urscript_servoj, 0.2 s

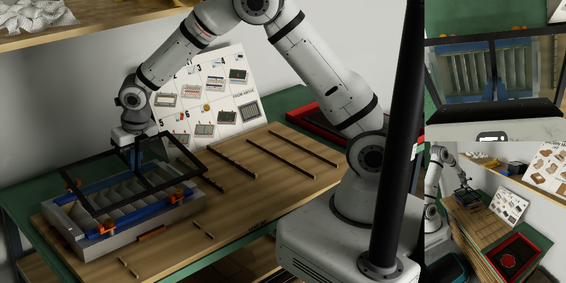R joints -33 35 101 -12 36 46, 564 292 157, 20 -2 -98, -7 -100 1, 7. Torso joints 586. Camera -490 948 886, 66 -58 -48, -66 -75 -1
servoj([-0.5720, 0.6083, 1.7545, -0.2107, 0.6318, 0.8072])
rq_move(238)
set_torso([0.586])

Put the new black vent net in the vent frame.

servoj([-0.6066, 0.6634, 1.6761, -0.2288, 0.6427, 0.8378])
rq_move(255)
